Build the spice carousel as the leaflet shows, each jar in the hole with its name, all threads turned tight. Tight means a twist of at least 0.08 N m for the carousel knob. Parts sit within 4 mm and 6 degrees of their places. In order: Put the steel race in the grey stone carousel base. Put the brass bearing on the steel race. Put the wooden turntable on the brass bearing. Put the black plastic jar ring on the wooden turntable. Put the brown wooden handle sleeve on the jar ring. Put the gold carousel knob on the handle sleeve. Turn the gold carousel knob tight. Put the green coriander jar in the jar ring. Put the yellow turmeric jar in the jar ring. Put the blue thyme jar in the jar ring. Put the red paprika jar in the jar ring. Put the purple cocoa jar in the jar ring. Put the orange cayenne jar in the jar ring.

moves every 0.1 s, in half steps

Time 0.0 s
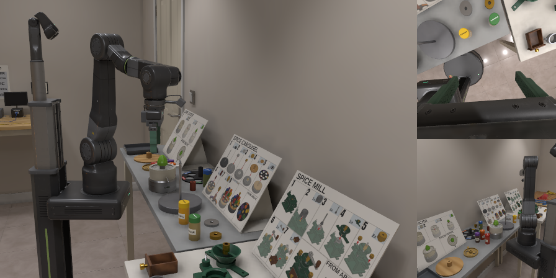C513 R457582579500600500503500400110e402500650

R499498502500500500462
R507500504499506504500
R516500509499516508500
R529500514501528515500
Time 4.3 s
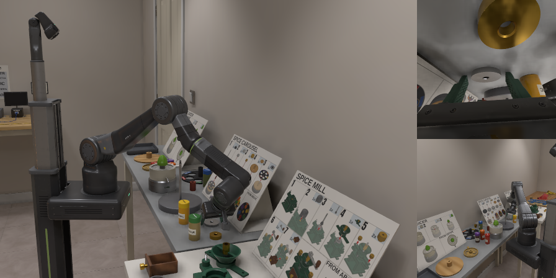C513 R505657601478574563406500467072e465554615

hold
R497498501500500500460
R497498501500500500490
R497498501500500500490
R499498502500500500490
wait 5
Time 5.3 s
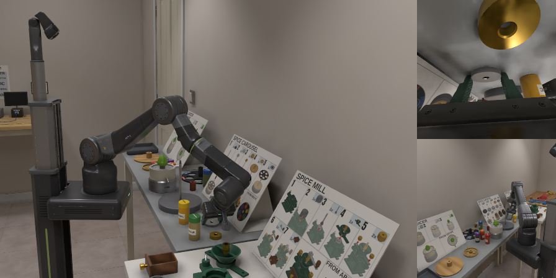C513 R505657601478574563406500467054e465554615

R497476503498498499500
R494450506494494498500
R490426511487486494500
R486410517482476490500
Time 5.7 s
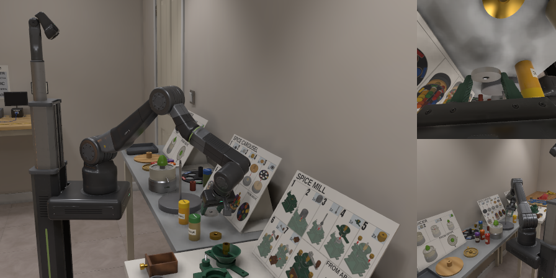C513 R504648602476578558407500462054e462546619

R483398522476466488500
R481392525473460485500
R478390529476454484500
R476394530476450482500
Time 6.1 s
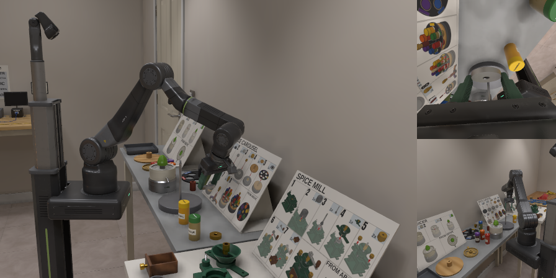C513 R499622608472591531426500433054e451526635

R475404532481448481500
R474414534485444481500
R475434532490442484500
R475456532495442490500
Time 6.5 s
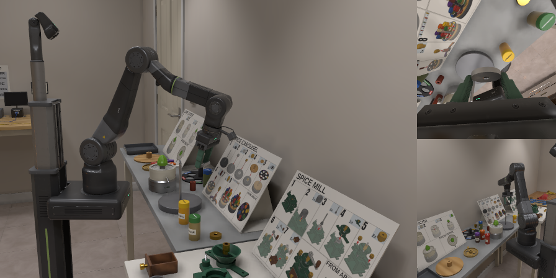C513 R495606615476596512457500410054e435512649

R475478532498440499500
R475490532500440506500
R478496531501442515500
R478498529500444521500
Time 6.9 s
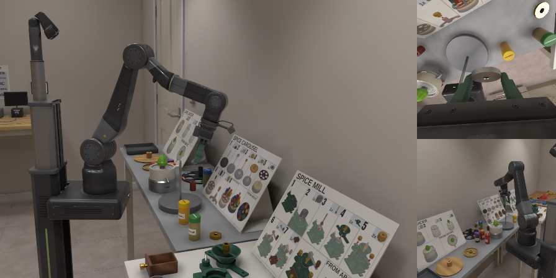C513 R489603622467594497507499400054e431509655

R480498529496446524500
R480496529493448527500
R482496530488450530500
R483496528486452531500
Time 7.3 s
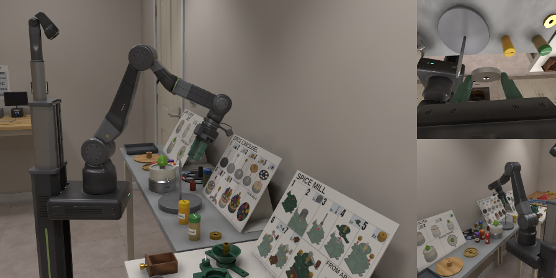C513 R486603628453584475546499411054e434510662

R486496523485460527500
R488496517488470519500
R493498510492482512500
R496498507496490507500
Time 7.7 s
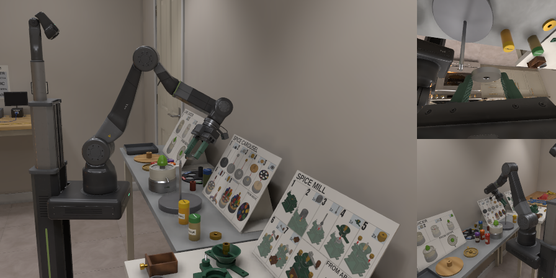C513 R484603632449575458563500422054e436511667

hold
hold
hold
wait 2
R496500499
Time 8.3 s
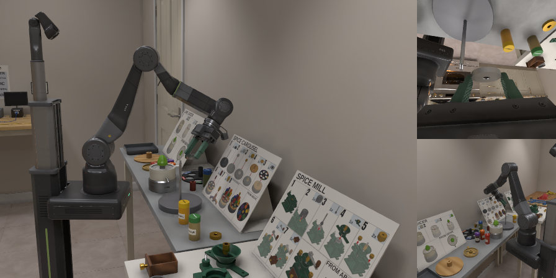C513 R484603632449575458563500423054e437511668

hold
hold
hold
R479500512
R460504525
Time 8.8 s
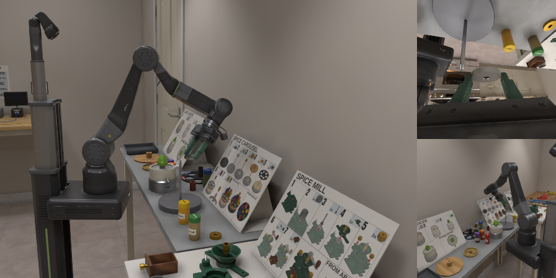C513 R483603632449575458563500423054e435510668

R452504533498500499500
R454506533
R465508524
R477508514
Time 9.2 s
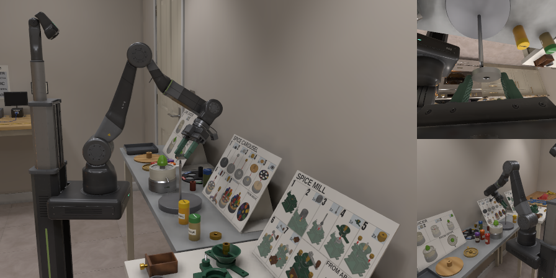C513 R473605639449574457564499423054e429507671

R487512506
R495516503
R498516499
R498512499
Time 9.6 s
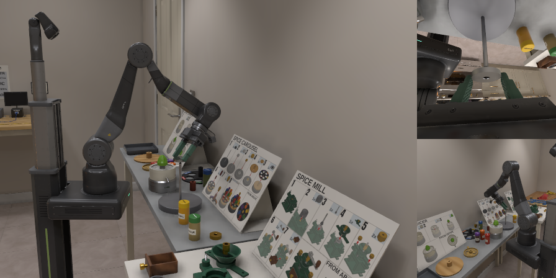C513 R471608640448574457563499423054e430508671

R498506499
hold
hold
R498522499
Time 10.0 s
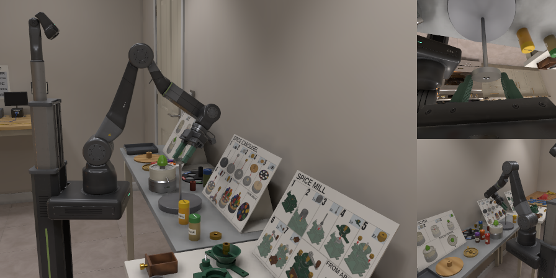C513 R472609640449574457563499423054e431508671

R498546499
R500564500
R496574501
R496576501
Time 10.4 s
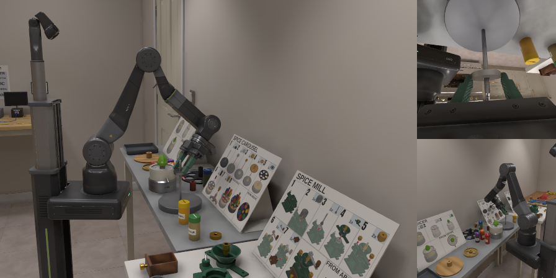C513 R472623640448574457563499423054e439513672

R496576499502500501500
R496578499
R496578501
R496570501
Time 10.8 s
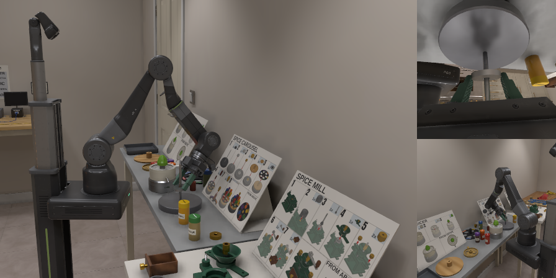C513 R472640640448574458563500423054e451521674

R496560501
R496542501500500500500
R496524501
hold
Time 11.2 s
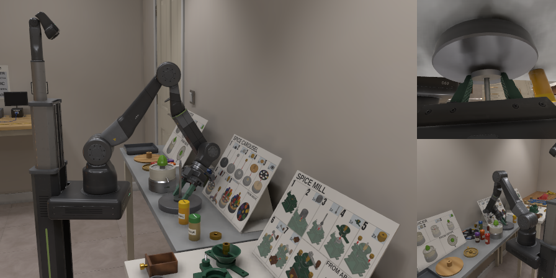C513 R472650640448574457564500423054e458527675

hold
R496502499
hold
R498498499500500500500
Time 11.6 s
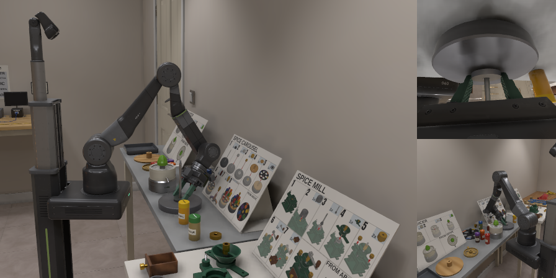C513 R472650640448574457564500423054e458527675

hold
hold
hold
R498498499500500500516
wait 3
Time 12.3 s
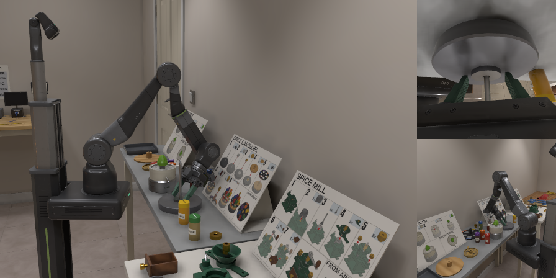C513 R472650640448574457564500423070e458527675

hold
hold
R504478506
R509456511
R511440512502500501500
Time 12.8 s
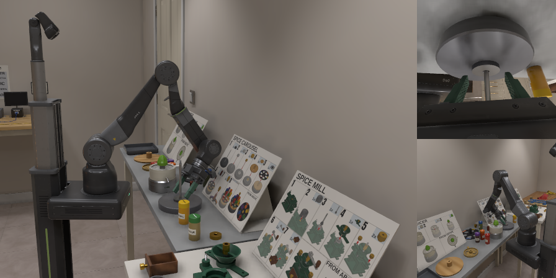C513 R473645641448574457564500423070e455524675

R511430510
R510416507
R506402502
R504392493500498500500
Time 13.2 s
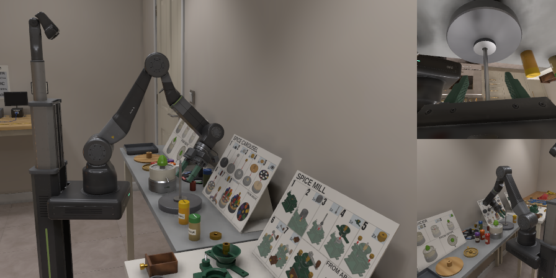C513 R475627643448574457564500423070e444516674

R506386483500496500500
R510386470500492500500
R517392455500488500488
R527404437499484502500
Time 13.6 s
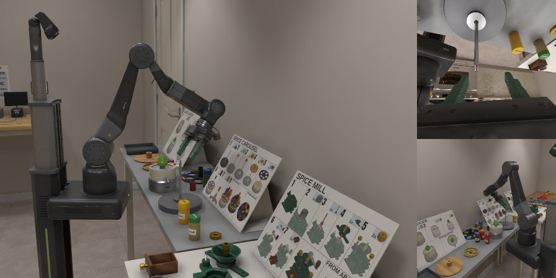C513 R478602637451575455569501427070e430508670

R534418421497480501500
R541438406498474499500
R544456396498470499500
R546476389498468499500
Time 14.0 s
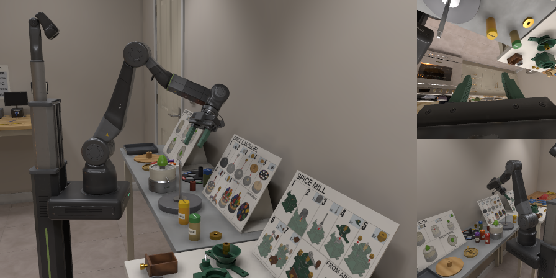C513 R487588617460575447581501441058e428507664

R549494388498468499500
R550514390498468499500
R549534394498470499500
R543556405499472497500
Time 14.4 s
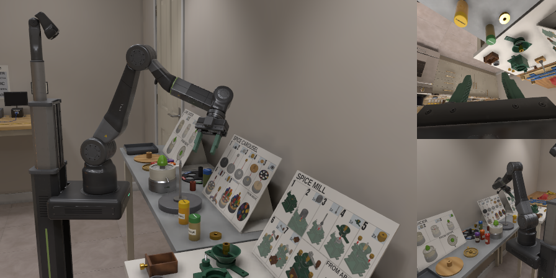C513 R496589596472575440591501458058e434510656

R537578417501474498500
R530594434500480500500
R524604447498484499500
R519612460499486497500
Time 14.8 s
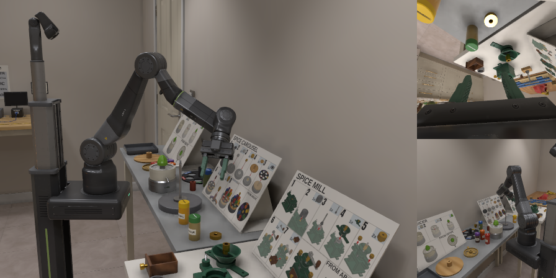C513 R505610577483575436597501475058e445518647

R514616471501490498500
R509618480501492498500
R504616487
R502598494500496500500
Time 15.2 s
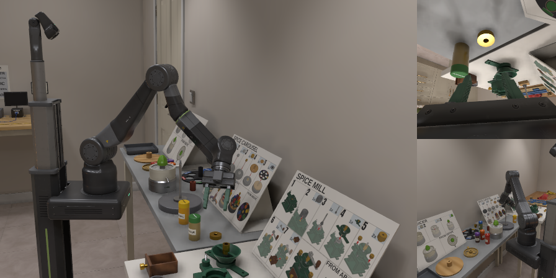C513 R508635572487575435598500480058e457529640

R501576498
R498548499
R497526501
R497510501
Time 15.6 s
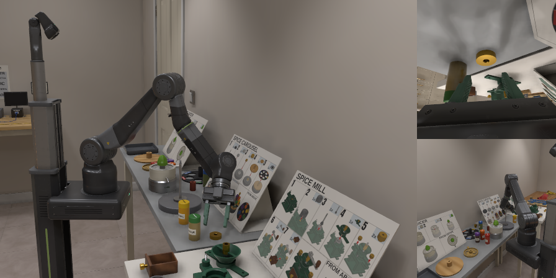C513 R508648571487575435598501481058e462536638

hold
hold
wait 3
R499498504
hold
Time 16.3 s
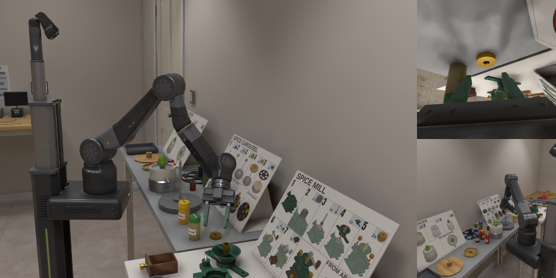C513 R508648572487575435598500481058e462536638

hold
hold
R499512502498500499500
R500528500
R500532500498498499500
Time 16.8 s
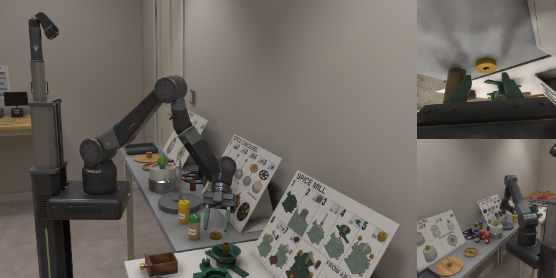C513 R508652571487574434598500481058e464538637

R500528500
R499520502
R499512502
hold
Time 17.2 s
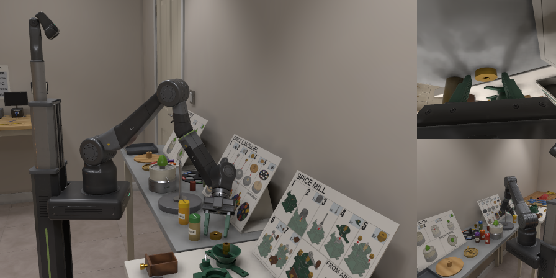C513 R509656571488574434598500482058e466541636

hold
R497498501500500500460
R497498501500500500460
R497498501500500500460
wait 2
R499498502500500500460
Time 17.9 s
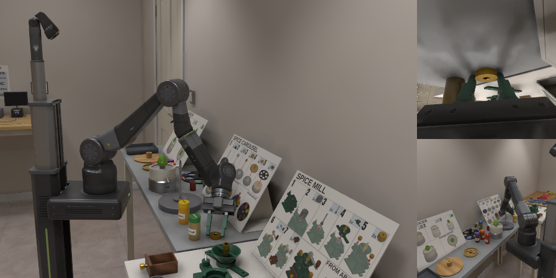C513 R508656571488574434598500482041e466541636

R499498502500500500490
R497498501498500499490
R497498501498500499490
hold
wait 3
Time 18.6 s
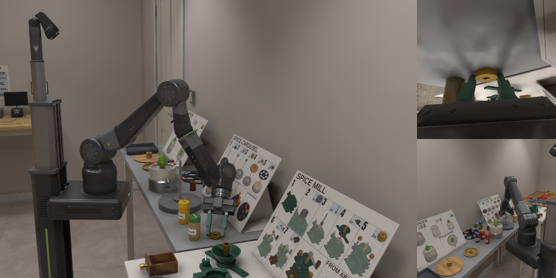C513 R508656571488574434598500482041e466541636

R497476503
R496450507501502498500
R490426518501506498500
R485414527500510500500
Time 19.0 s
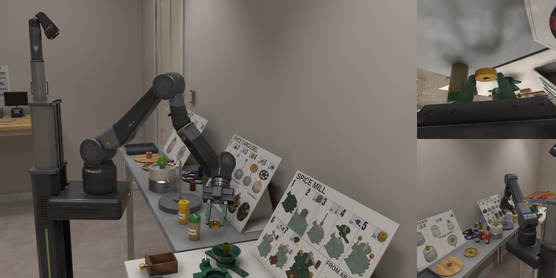C513 R508647573487574434598499480041e462535639

R483404534499512502500
R481396540499514502500
R478394543500516500500
R475396546500516500500
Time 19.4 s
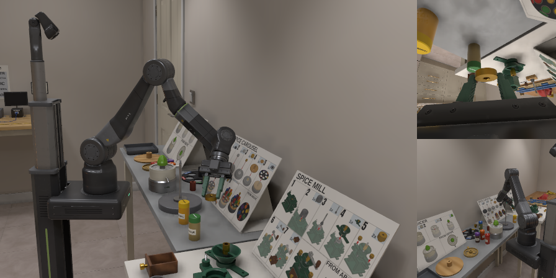C513 R503622582480574436595499469041e451523647

R471400552500520500500
R471406558501522503500
R468424565501524503500
R465446571500526500500
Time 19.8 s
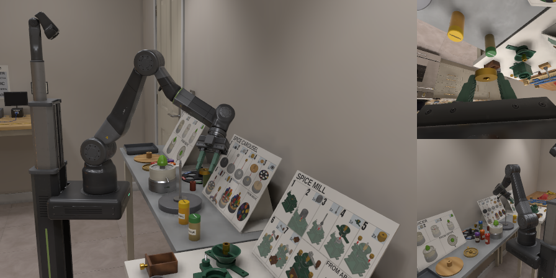C513 R497604596469575441589500454041e441514655

R460470578500528500500
R456490585500530500500
R453498592499534502500
R452498596501536503500
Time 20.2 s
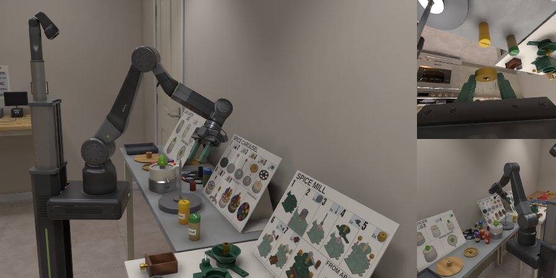C513 R489602612458574448578499437041e437511662

R458498585502530501500
R466500565500524500500
R476500541500516500500
R486500523502510501500
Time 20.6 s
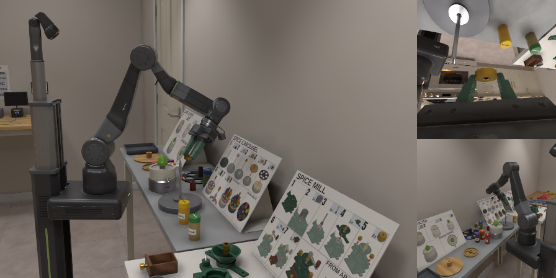C513 R481602627449575457565500424041e434510666

R493498510
hold
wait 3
R498500499
hold
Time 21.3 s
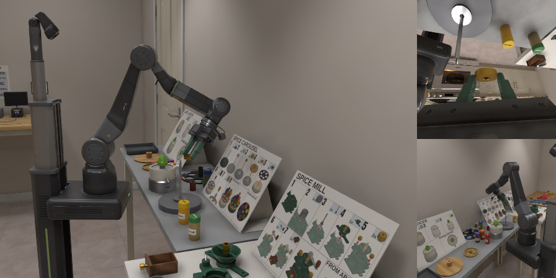C513 R481602628448575458563501423041e434510666

hold
hold
R482502517
R467504536498500499500
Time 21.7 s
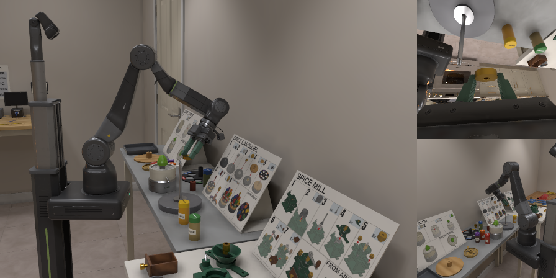C513 R479603630449575458564500423041e434509667

R460504546
R460506546
R470508534
R481510521
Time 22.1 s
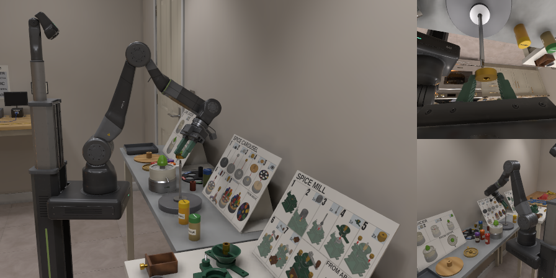C513 R472605639449574457564499423041e428507670

R491514510
R497518503
R500516500
R498512499
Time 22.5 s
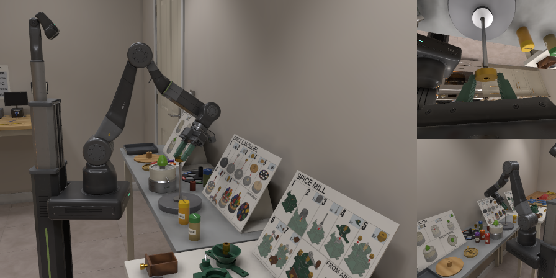C513 R471608640448574458563500423041e430508671

R498506499
hold
hold
hold
R497520501
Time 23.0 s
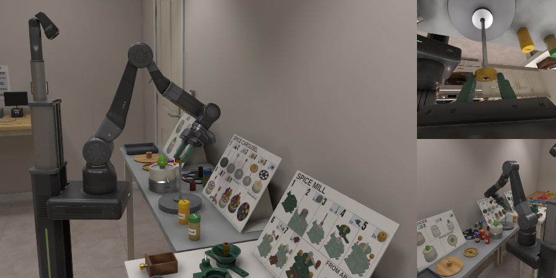C513 R471609640449575458563500423041e430508671

R497544501
R498560499
R496570499
R496574499
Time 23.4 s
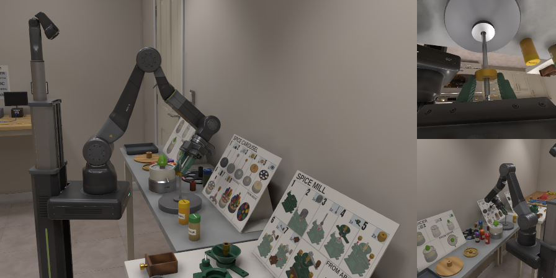C513 R471624640448574457563500423040e438512672

R496576499
R498574499500500500500
R498572499
R497566501
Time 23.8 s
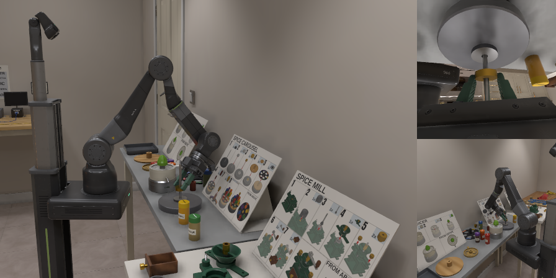C513 R472640640448574457563500423040e450520673

R496554501
R498536499
R498520499
R498508499
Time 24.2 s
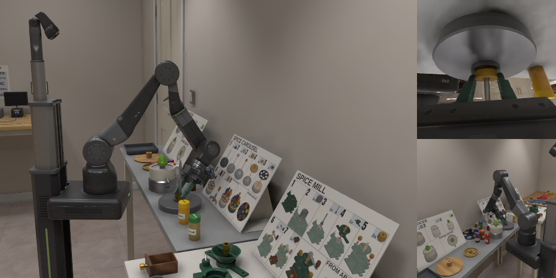C513 R471648640448574457564500423040e456525674

hold
hold
R498498499500500500500
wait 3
R498500499500500500516
hold
hold
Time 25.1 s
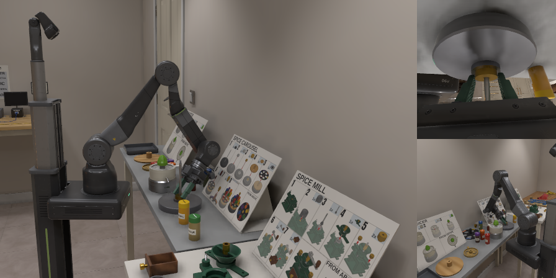C513 R471648640448574457563500423043e456525674

hold
hold
hold
R510480509
R519460519
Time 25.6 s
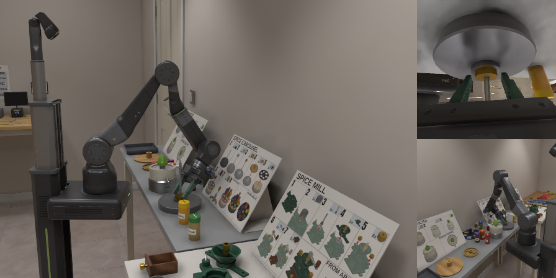C513 R472647640448574457563500423056e455525675

R515438519
R505422518500502500500
R493410529500506500500
R481410546500508500500
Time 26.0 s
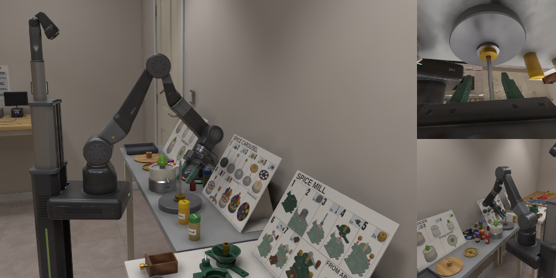C513 R474630646448574458562500422056e445517676

R472420569500512500500
R464436587500516500492
R460450598500518500500
R458460604501520503500
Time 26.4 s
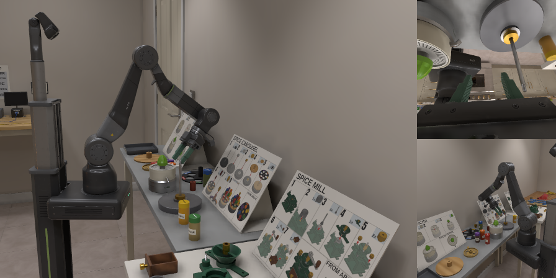C513 R467615664444575464553499415048e432510680

R457470608501520503500
R457478608500520500500
R456482610500522500500
R456486612502522501500
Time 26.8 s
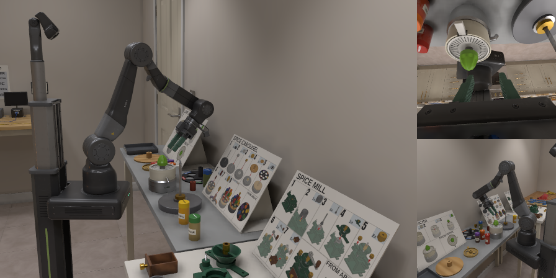C513 R458609688439575472540499409048e424507686

R456490612502520501500
R456492610502520501500
R457494612502522501500
R457496612502522501500
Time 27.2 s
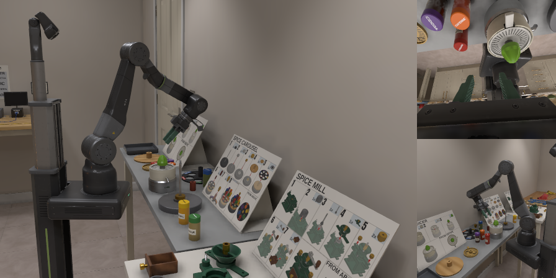C513 R449607713436575482527499404048e420507692

R456500612502522501500
R457502612502522501500
R458502610501522503500
R458504610500522500500
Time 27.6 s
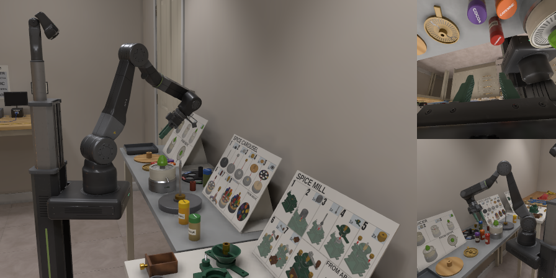C513 R440607738434574492512500401048e417509699

R457508612500522500500
R457510612502522501500
R458514610502522501500
R459516609502520501500
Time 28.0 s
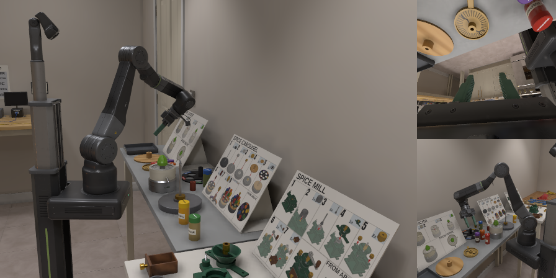C513 R432609760434575501498500400048e415511708

R461522609502520501500
R461526609502522501500
R461534607501522498500
R462542603501520498500
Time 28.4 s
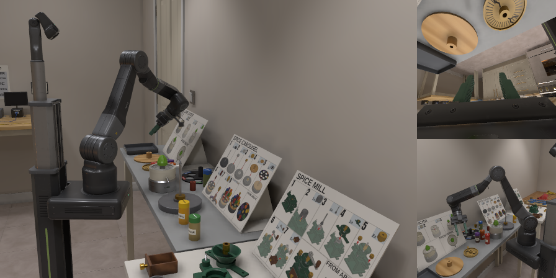C513 R423615787435575512482500402048e414517719

R464552598502520501500
R466562592502518501500
R472576579502516501500
R477586566500514500500
